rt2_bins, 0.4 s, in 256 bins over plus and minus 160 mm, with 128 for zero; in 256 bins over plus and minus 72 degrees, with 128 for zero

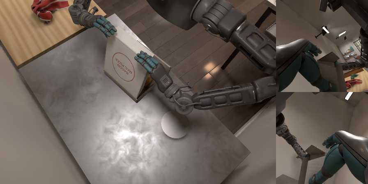R 356 -41 1099, -12 91 -40, 5 41 91, 96, tips 18 -10 122, 21 106 124, 4 106 125, -13 107 122. L 345 168 1097, 1 -92 -40, -10 39 -91, 96, tips 19 11 123, 21 -106 124, 4 -106 125, -13 -107 122. Base. Camera 649 450 1782, -26 -29 -92, -74 67 0

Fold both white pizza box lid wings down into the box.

0 118 140 119 108 135 143 22 127 129 128 128 128 128 128 128 128 128 128 128 120 115 119 147 139 113 19 126 128 128 128 128 128 128 128 128 128 128 128 128 128 128
